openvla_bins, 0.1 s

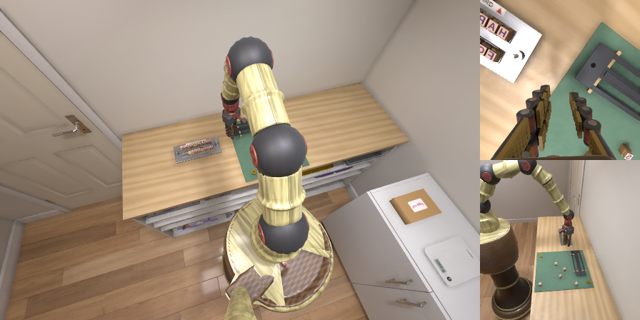R -42 -154 1129, 0 48 88, 61 -70 38, 28. Base. Camera 1016, 0 -48 -88

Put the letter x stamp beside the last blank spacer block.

150 121 132 128 140 150 55 128 128 128
